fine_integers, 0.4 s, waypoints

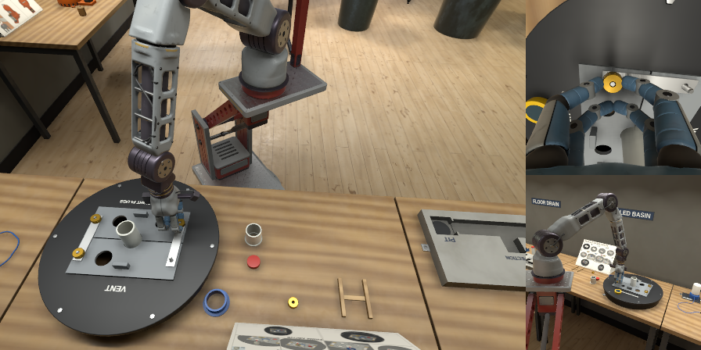R 451 -468 91, 0 0 -100, 89 -45 1, 22, tips 18 -19 146, 18 18 146, -18 6 142, -18 -7 142. Base. Camera 968 -509 836, -55 36 -75, 52 85 3
45132,-46813,9110,26746,16378,26,2183,1790,-1937,14636,1842,1847,14624,-1842,615,14214,-1842,-659,14205,0,0,0

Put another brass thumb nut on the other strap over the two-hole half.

44148,-45389,9210,31377,1778,4,683,1816,-853,14194,1842,216,14023,-1842,235,14024,-1842,-310,14022,1,0,0
